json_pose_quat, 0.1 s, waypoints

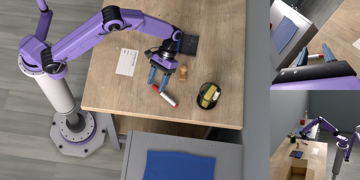R 488 -53 973, -20 -65 -73, -78 56 -29, 50. Camera 526 -627 2242, -8 39 -92, 99 14 -3
{"arm": {"position": [0.488, -0.053, 0.973], "rotation": [0.240, 0.379, -0.850, 0.278], "gripper": 0.050}}

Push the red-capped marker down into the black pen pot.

{"arm": {"position": [0.479, -0.042, 0.978], "rotation": [0.217, 0.536, -0.744, 0.334]}}
